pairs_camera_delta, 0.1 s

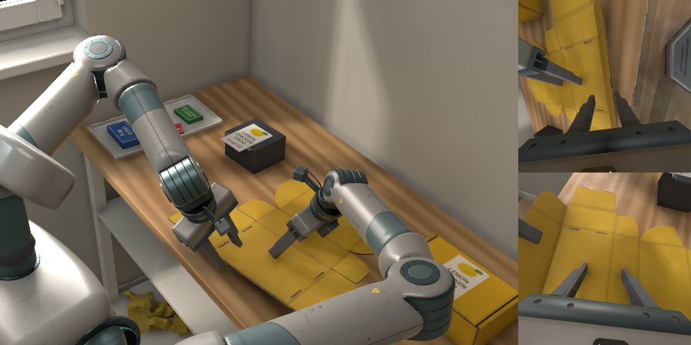R 66 155 1516, -39 48 78, 69 -41 60, 81. L -66 163 1414, 26 56 79, -63 71 -30, 45. Base. Camera 1034, 3 -81 -59

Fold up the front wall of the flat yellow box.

R: position x=-2 y=+10 z=+6 rotation rx=-0.4 ry=+0.0 rz=-0.3 grip=+1 | L: position x=+31 y=-24 z=+24 rotation rx=+0.3 ry=+0.1 rz=-0.5 grip=-1 | base forward=+0 left=+0 turn_left=+0.0
